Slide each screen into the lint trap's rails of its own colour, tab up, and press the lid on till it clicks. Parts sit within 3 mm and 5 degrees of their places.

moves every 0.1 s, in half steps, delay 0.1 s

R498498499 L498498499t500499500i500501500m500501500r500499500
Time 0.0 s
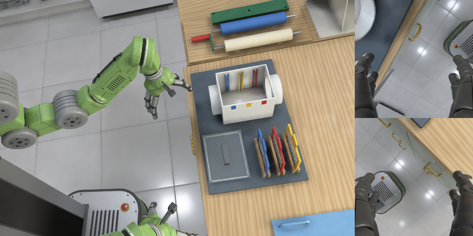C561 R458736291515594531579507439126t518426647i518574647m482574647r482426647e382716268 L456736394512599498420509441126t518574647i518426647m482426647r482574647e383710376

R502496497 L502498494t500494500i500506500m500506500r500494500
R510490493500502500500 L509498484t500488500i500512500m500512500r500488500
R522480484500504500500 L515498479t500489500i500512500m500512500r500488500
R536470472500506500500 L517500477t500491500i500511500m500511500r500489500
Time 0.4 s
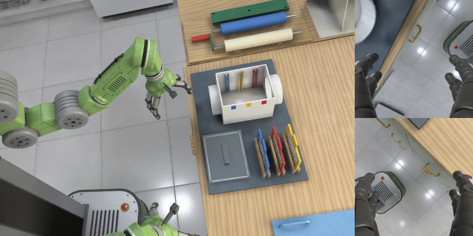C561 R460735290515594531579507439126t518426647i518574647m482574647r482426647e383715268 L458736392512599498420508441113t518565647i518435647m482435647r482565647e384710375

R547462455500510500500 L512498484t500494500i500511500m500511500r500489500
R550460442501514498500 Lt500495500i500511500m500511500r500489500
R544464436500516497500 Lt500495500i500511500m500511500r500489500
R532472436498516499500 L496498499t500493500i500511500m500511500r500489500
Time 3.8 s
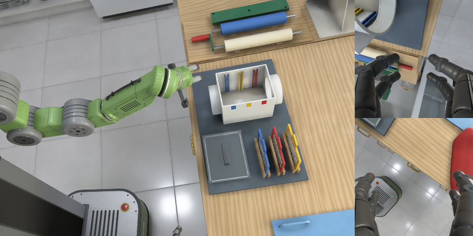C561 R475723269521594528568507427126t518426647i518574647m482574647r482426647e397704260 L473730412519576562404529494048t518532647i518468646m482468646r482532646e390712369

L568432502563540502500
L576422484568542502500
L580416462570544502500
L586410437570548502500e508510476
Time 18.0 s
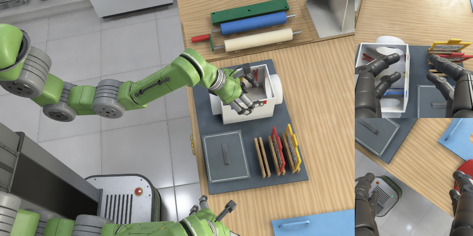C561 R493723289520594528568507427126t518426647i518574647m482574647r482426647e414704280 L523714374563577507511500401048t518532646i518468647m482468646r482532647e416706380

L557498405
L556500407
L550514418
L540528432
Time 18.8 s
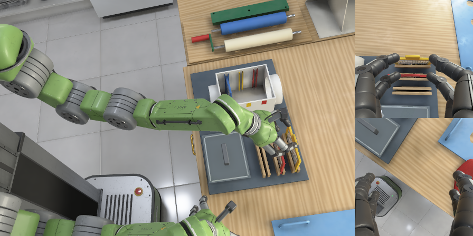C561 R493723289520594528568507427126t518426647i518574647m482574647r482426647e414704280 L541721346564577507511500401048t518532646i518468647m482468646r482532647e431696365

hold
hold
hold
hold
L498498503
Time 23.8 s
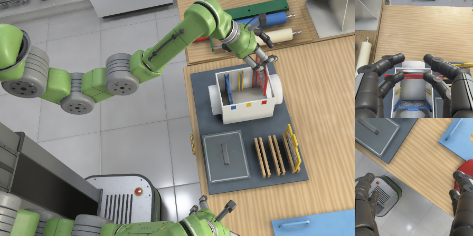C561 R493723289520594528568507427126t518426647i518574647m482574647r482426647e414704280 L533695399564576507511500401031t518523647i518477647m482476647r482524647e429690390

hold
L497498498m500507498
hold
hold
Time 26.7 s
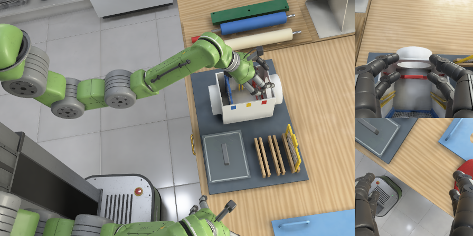C561 R493723289520594528568507427126t518426647i518574647m482574647r482426647e414704280 L533723399564577507511500401050t518533647i518467647m482467647r482533647e423706389

L503410480
L513418455t500499500i500501500m500501500r500499500
L526448427
L531480406
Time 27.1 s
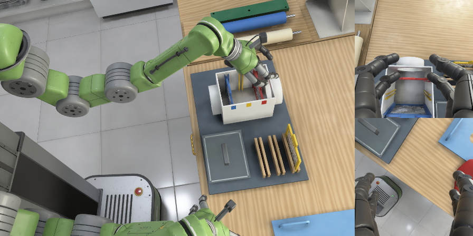C561 R493723289521594528568507427126t518426647i518574647m482574647r482426647e414704280 L535707394564576507511500401049t518533647i518467647m482468647r482533647e427697387

L534496396
L535498394
L535498394500502497500
L533500398
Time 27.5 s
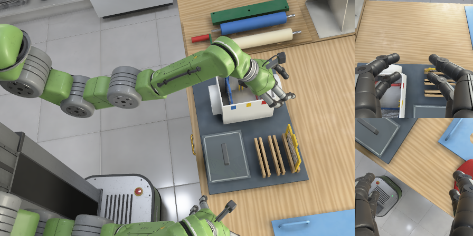C561 R493723289520594528568507427126t518426647i518574647m482574647r482426647e414704280 L543705373563577508512500401048t518532647i518468647m482468647r482532647e434689377

L533510400
L530524408
L518554441
L506574475
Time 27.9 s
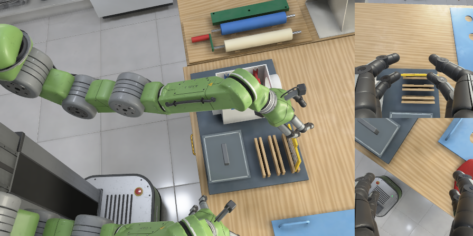C561 R493723289521594528568507427126t518426647i518574647m482574647r482426647e414704280 L551707351564577507511500401048t518532647i518468647m482468647r482532647e439681366

L500566497
L498540503
L498518503500502500500
hold
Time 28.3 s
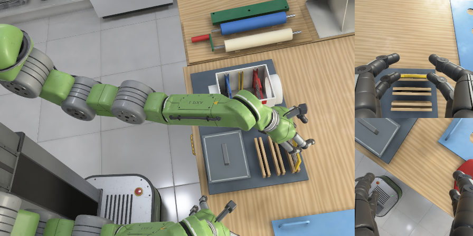C561 R493723289520594528568507427126t518426647i518574647m482574647r482426647e414704280 L552720348564576507511500401048t518532647i518468647m482468647r482532647e439688364

L497498500
hold
hold
hold
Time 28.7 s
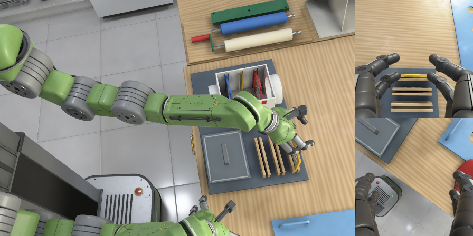C561 R493723289520594528568507427126t518426647i518574647m482574647r482426647e414704280 L553721347564577507510500401048t518532647i518468647m482468647r482532647e439688364

L495498504
L496498505
hold
hold
hold
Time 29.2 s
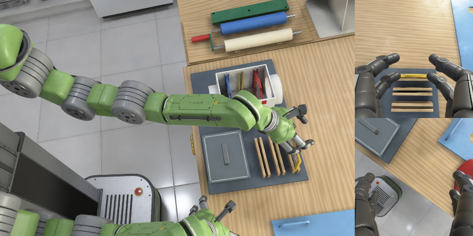C561 R493723289520594528568507427126t518426647i518574647m482574647r482426647e414704280 L553721348564577507510500401048t518532647i518468647m482468647r482532647e439688365

L496506502
L496514502
L498524503
L499530504498498499500t500497500i500503500m500503500r500497500
L498526503t500496499i500505499m500505499r500495499
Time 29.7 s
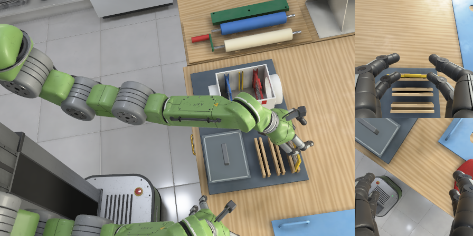C561 R493723289520594528568507427126t518426647i518574647m482574647r482426647e414704280 L553725348564577507510500401048t518532647i518468647m482468647r482532647e439691365

L498518503t500490498i500514497m500514497r500486497
Lt500498500i500503500m500503500r500497500
L496500502t500502501i500497501m500497501r500503501
L496500502t500500501i500499501m500497501r500503501
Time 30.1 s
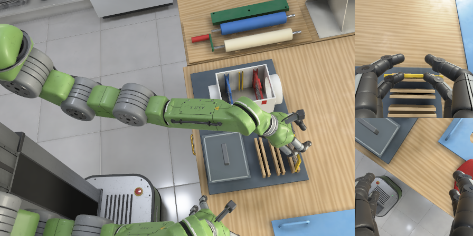C561 R493723289520594528568507427126t518426647i518574647m482574647r482426647e414704280 L553729348564576507511500401033t518526646i518476646m482475646r482526646e438692365

Li500504500m500503500r500497500
Lt500488496i500517495m500517495r500483495
Lt500498500i500501500m500501500r500499500
Lt500498500i500503500m500505499r500495499
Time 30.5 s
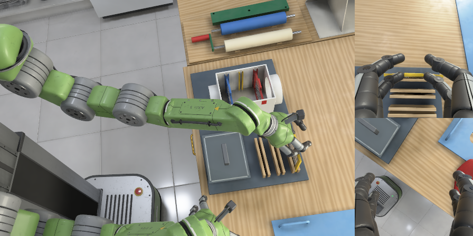C561 R493723289520594528568507427126t518426647i518574647m482574647r482426647e414704280 L553729348564576507511500401021t518520645i518483644m482476646r482524646e438692365

Lt500493498i500510497m500516495r500484495
L496496502t500487495i500519493m500523492r500477492
L496486502t500504502i500493502m500501501r500499501
L496470502m500500501
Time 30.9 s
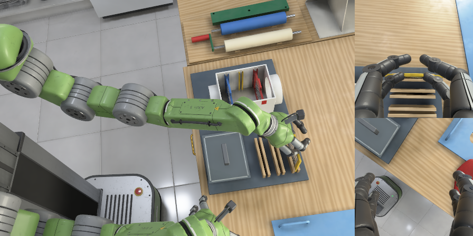C561 R493723289520594528568507427126t518426647i518574647m482574647r482426647e414704280 L553729348564576507511500401006t518514643i518491642m482477646r482524646e438692365

L496444502
L495422504
L489408512t500501500m500502500r500497500
L482402524m500503500
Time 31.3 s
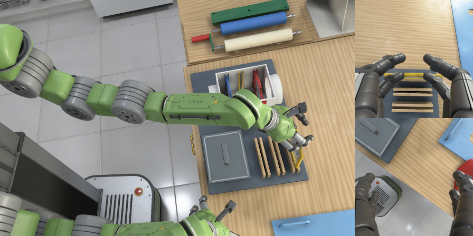C561 R493723289520594528568507427126t518426647i518574647m482574647r482426647e414704280 L553718349564576507511500401029t518523647i518478646m482475647r482525647e439687365

L471410543r500497499
L461426560r500497499
L452450576m500504499r500496499
L446468587
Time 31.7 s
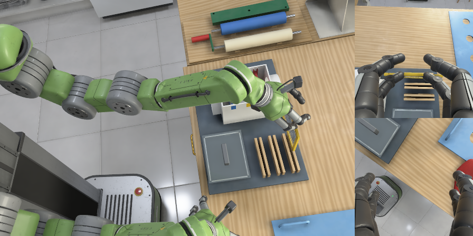C561 R493723289520594528568507427126t518426647i518574647m482574647r482426647e414704280 L547699357565576507511499401030t518523647i518477647m482475648r482524647e436681369

L444486590r500496499
L441496591m500504498
L441500591m500505498
L442500589
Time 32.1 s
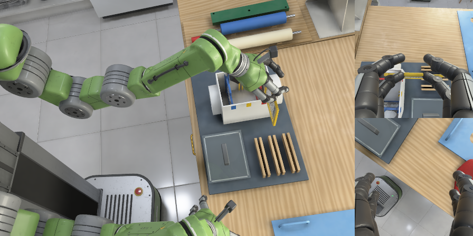C561 R493723289520594528568507427126t518426647i518574647m482574647r482426647e414704280 L535695376565576506511499401030t518523647i518477647m482475647r482524647e428687379

L447502583r500495498
L453502575
L465502554m500505499
L479502532
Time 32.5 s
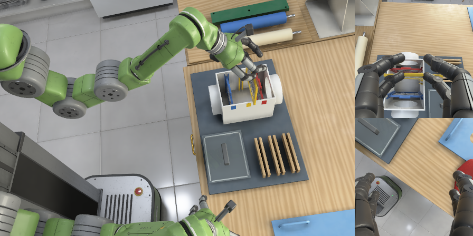C561 R493723289520594528568507427126t518426647i518574647m482574647r482426647e414704280 L524695393565576507511499401030t518523647i518477647m482476647r482524647e420692387

L489500515r500495499
Lm500506499
Lr500494499
hold
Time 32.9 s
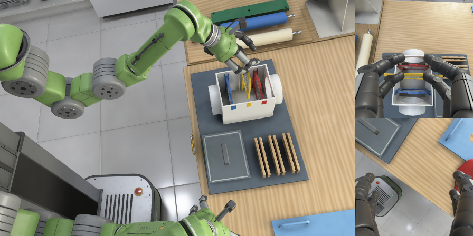C561 R493723289520594528568507427126t518426647i518574647m482574647r482426647e414704280 L521695398564576507511499401030t518523647i518477647m482476647r482524647e418693389

hold
Lm500506498
hold
Lm500507498r500493498
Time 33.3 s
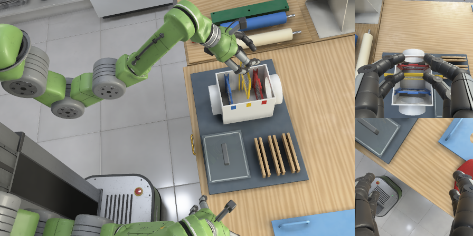C561 R493723289520594528568507427126t518426647i518574647m482574647r482426647e414704280 L521695398564576507511500401030t518523647i518477647m482476647r482524647e418693389

L497498498
hold
hold
hold
